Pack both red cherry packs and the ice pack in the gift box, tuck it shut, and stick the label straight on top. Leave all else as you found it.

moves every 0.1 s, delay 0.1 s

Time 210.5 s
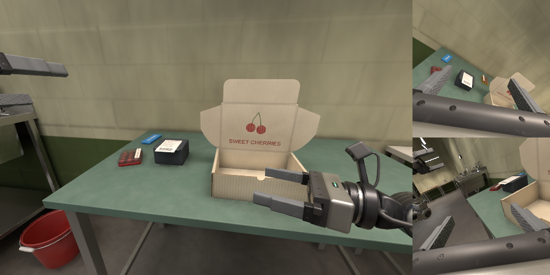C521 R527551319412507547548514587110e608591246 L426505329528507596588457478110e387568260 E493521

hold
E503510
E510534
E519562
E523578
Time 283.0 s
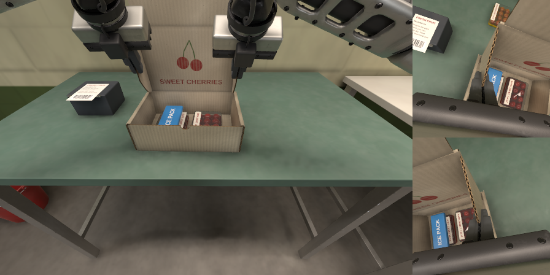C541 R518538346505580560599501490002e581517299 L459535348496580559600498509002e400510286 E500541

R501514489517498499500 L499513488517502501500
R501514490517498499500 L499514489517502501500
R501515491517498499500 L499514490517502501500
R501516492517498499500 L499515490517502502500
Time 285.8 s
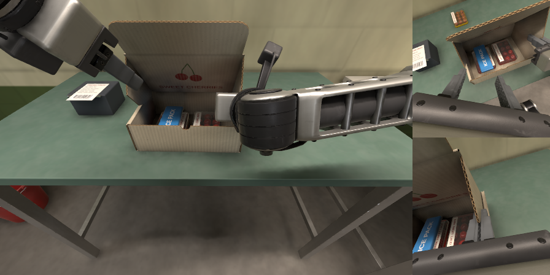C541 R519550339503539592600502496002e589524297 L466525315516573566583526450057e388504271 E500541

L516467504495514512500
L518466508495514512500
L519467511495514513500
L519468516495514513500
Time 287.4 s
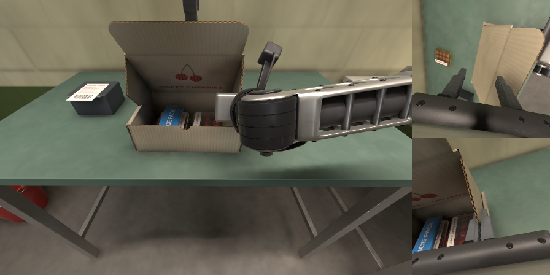C541 R519550339503539592600502496002e589524296 L494511343501594534497534406058e438489290 E500541

L499522482
L499527487
L500531493
L500532501
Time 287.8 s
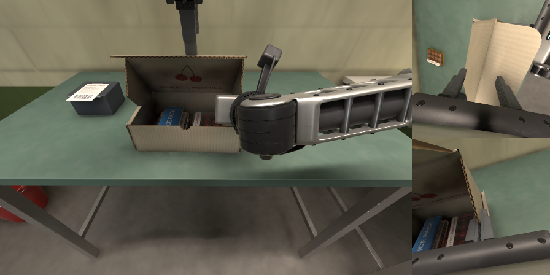C541 R519550339503538592600501496002e588525297 L493520337501594535498535406057e430491291 E500541

L500530505
L500521505
hold
hold
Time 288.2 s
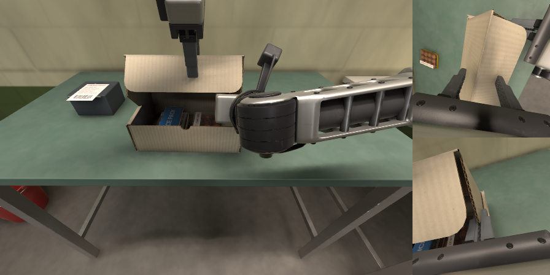C541 R519550339503539592600502496002e589525297 L493528338501594534498534406058e428496293 E500541

hold
R500499500500499501524
hold
hold
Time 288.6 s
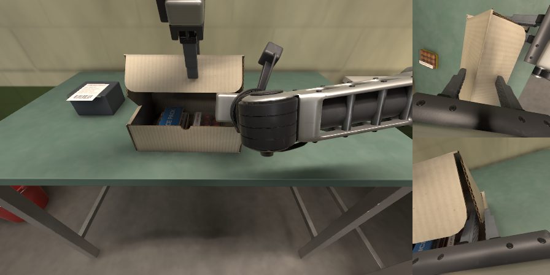C541 R519549339502539592600502497026e589524296 L493529338501594534498534406058e428496294 E500541

hold
R500501499499499500500
R500499494497494499500
R501496487495487499500 L500502502
R502494480494483499500
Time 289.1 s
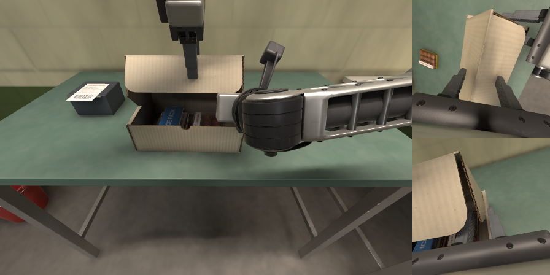C541 R519549338499541591600502501026e591524295 L493529338501594533498533406058e428496294 E500541

R506495479494483499500
R515502489494483498500
R525510502493483497500
R526516518493483497500
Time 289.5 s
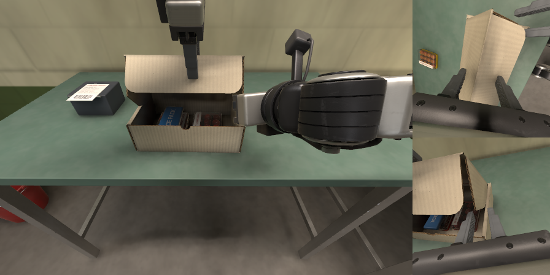C541 R520548331480547586598501522026e606524284 L493529338501594534498534406058e428496294 E500541

R522517529494483497474
R517518537495483497500
R513515540496482497500e503501495
R507514543497482497500e495497507
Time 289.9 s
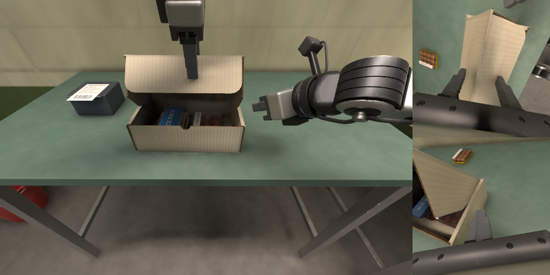C541 R531555341461557572588500548000e618528271 L493529338501594533498534406058e428496294 E500541

R502510544499482498500 Le500498499
R497509544500482499500
R491508543500481499500
R483509541500481499500
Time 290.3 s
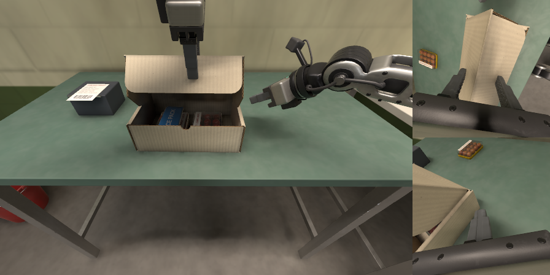C541 R533560360445560558573500569000e614528277 L493529338501594533498533406058e428496293 E500541

R476509536500482500500
R470515524501482502500
R467518513501483502500
R479514506501489501500
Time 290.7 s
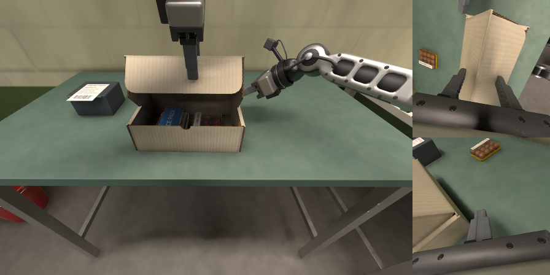C541 R523564374431560541551500586000e599535291 L493529338501594533498533406058e428496293 E500541

R492505502
hold
hold
R499500491 L500508499502500500500
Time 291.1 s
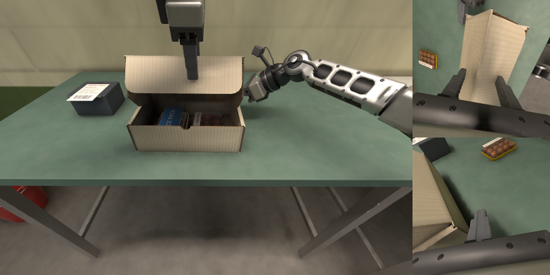C541 R518568376427559535543500590000e594538294 L493529338501594533498533406058e428496293 E500541

R498500484 L500515496503500500500
R499500488 L500518495504500500500
R500500496 L500519497505500500500
L500519498506500500500
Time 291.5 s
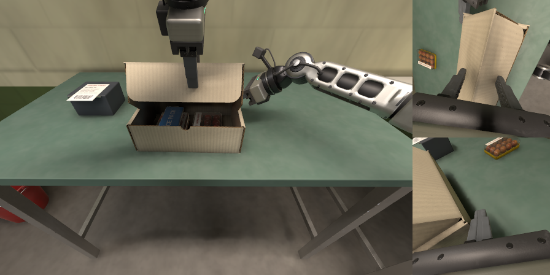C541 R518567372427559535543500590000e597538292 L493533336501593537497537407058e426497293 E500541

L500519498506500500500
L500518498507499499500
L499519498507499499500
L499519498508500500500
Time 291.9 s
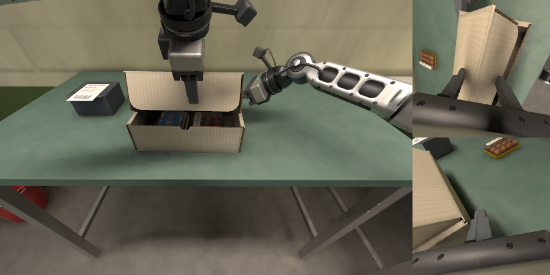C541 R518567372427559535543500590000e597538292 L493540334501590543497543410059e423499293 E500541

L499519497508500500500
L500518496508499500500
L500517496508499500500
L500511498
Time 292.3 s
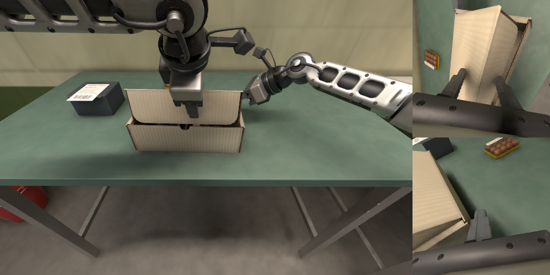C541 R518567372427559535543500590000e597538292 L493547332502583555498555417059e421500294 E500541

hold
hold
L499500497493500500507
L498499492487501500500
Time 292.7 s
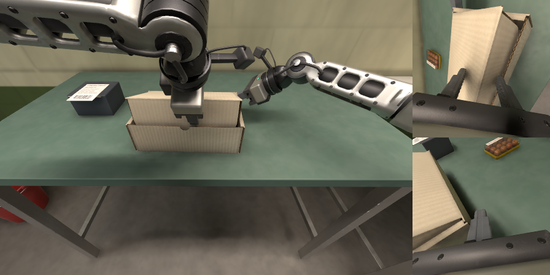C541 R518567372427559535543500590000e597538292 L493550331502581559497559419059e420501294 E500541

L499499490484501500500
L499503490484501500500
L500511492484501501500
L499517493486500501500
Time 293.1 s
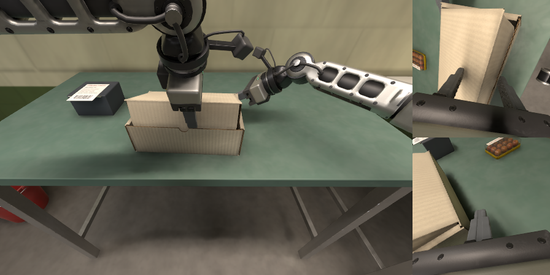C541 R517567371427559535543500590000e597538292 L493550327502591541496541409067e420502294 E500541

L500519495490500501500
L500519497494500501500
L500516499497500500500
L500513499
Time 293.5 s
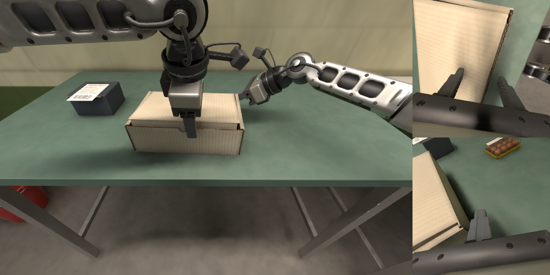C541 R517567371427559535543500590000e597538292 L493557325501596527496527404066e421506296 E500541

L500508500
hold
hold
hold
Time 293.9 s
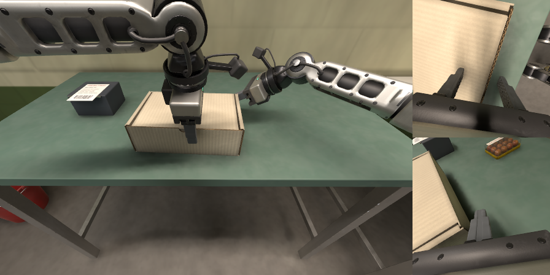C541 R517567371427559535543500590000e597538292 L493560325501596527496527404066e421508297 E500541

hold
R513493499499502500500 L497486502501500500500e499490495
R527485496498505499500 L491471504503500500500
R537483489497509498500 L476466510509499500500
R539487482495512497500 L459474516514499500500
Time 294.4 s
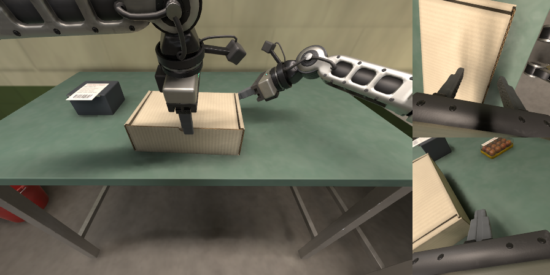C541 R525563370429560538548501588000e600536290 L490552326502595530496530405066e419504295 E500541

R540489477495514496500 L449483519516499500500
R539487475495514496540 L447489518516499500464
R538486473495514496540 L447494517516499501500
R536485472495515496540 L446498516516499501500
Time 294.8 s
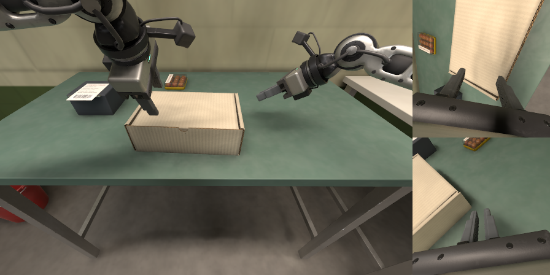C541 R542558360441566546564504576027e613529277 L469545334501586551497551414046e402504285 E500541

R535485471495515496540 L446502516515499500500e458520465
R532487472496514497536 L446505515514499500500e461521461
R521492482497509498500 L447507515514499500500
L447509514514499499500
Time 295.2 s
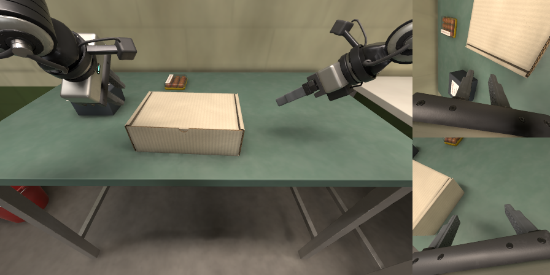C541 R556552348455572553579504561088e622526263 L446546340500573569498569427030e384513271 E500541

L447512514514500499500
L448513513514500500500
L450515513514500500500
L452517514513500499500
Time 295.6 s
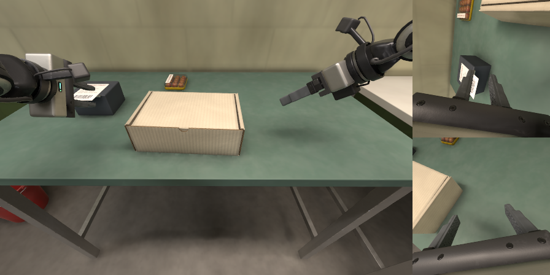C541 R556552348456573553580505560088e623526262 L424551346501557582499582443030e373525252 E500541

L458516514512500499500
L468514513510499500500
L482509508506499500500
L494503503
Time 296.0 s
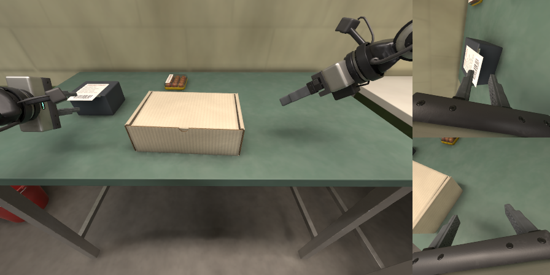C541 R556552348456573553580505560088e623526262 L408558352500543590500590457030e370531241 E500541

hold
hold
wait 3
L501500500
hold
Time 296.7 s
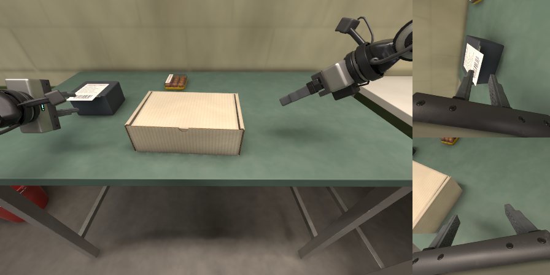C541 R556552348456573553580505560088e622525262 L407558352500542591500591458030e370532240 E500541

hold
hold
L500501509
L500502517
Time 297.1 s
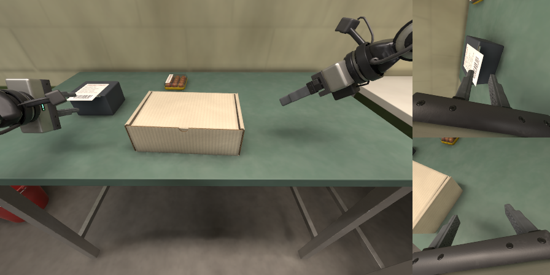C541 R556552348456573553580505560088e622525262 L407558352500542591500591458030e370532240 E500541

L500502520
L500502517
L500501510
hold
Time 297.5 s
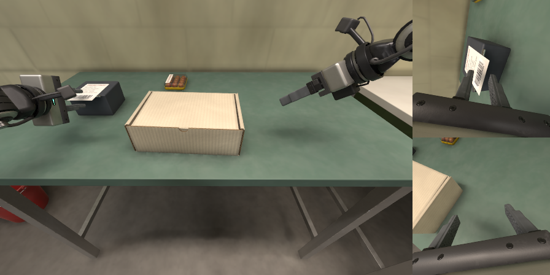C541 R556552348456573553580505560088e622525262 L407559360500543590500590457030e371531247 E500541

hold
L500500500500500500470
L500500500
hold
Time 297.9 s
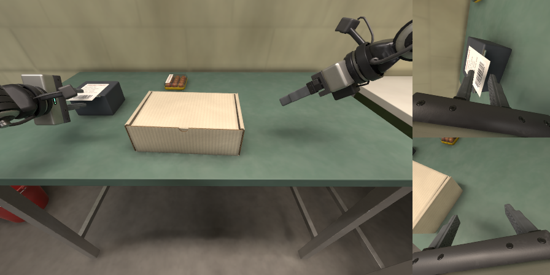C541 R556552348456573553580505560088e622525262 L407559360500542591500591458028e372531248 E500541

hold
hold
hold
L500502499
